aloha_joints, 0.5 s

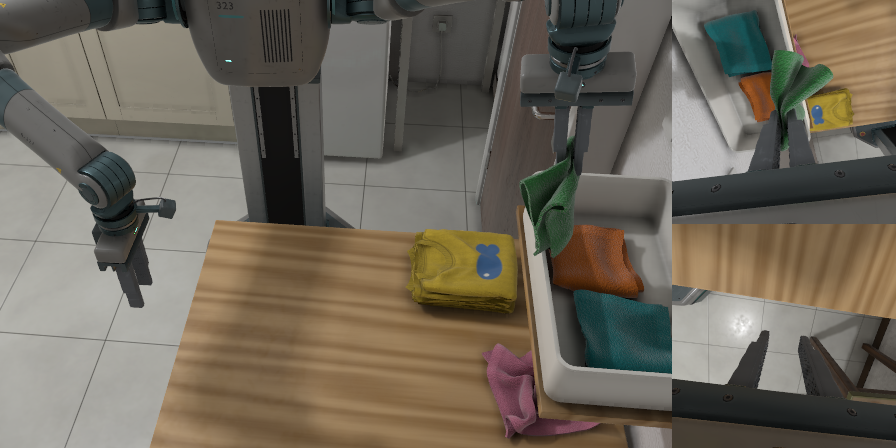R joints 112 30 -125 99 103 -63 -26, 642 -180 192, 7 0 -100, 100 -6 7, 42. L joints 129 35 -118 45 104 -110 -8, 686 497 546, -1 18 -98, -20 -97 -17, 10. Torso joints 726. Base. Camera 1388 198 1184, -68 -2 -74, -2 100 -1
[2.249, 0.607, -2.056, 0.793, 1.821, -1.926, -0.134, 0.08, 1.950, 0.526, -2.176, 1.722, 1.794, -1.098, -0.445, 0.33, 0.726, 0.000, 0.000, 0.000]

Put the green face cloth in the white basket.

[2.206, 0.603, -2.155, 0.574, 1.729, -1.890, -0.271, 0.04, 1.950, 0.526, -2.176, 1.722, 1.794, -1.098, -0.445, 0.33, 0.726, 0.000, 0.000, 0.000]
